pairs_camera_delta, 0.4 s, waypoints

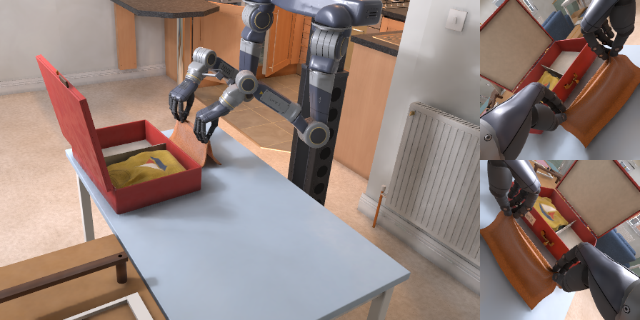R -211 -156 1669, -12 89 45, -60 29 -74, 0, tips 17 40 124, 23 56 127, 5 54 126, -13 47 122, -27 49 109. L -117 -77 1537, -12 89 44, 97 2 23, 0, tips 15 -41 124, 21 -56 125, 4 -56 127, -13 -49 122, -27 -51 109. Base. Camera 776, 6 -88 -48

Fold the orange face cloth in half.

R: position x=-16 y=-18 z=-19 rotation rx=-0.5 ry=-0.6 rz=+0.8 thumb thumb_x=+3 thumb_y=+32 thumb_z=-18 index index_x=-4 index_y=-22 index_z=-11 middle middle_x=+0 middle_y=-12 middle_z=-6 ring ring_x=+0 ring_y=+1 ring_z=+0 little little_x=+0 little_y=+1 little_z=+0 | L: position x=-13 y=-16 z=-23 rotation rx=-1.0 ry=-0.4 rz=+0.5 grip=-1 thumb thumb_x=+5 thumb_y=-34 thumb_z=-19 index index_x=-1 index_y=+18 index_z=-8 middle middle_x=+1 middle_y=+14 middle_z=-7 ring ring_x=+0 ring_y=-1 ring_z=+0 little little_x=+0 little_y=+0 little_z=+0 | base forward=+0 left=+1 turn_left=+0.0
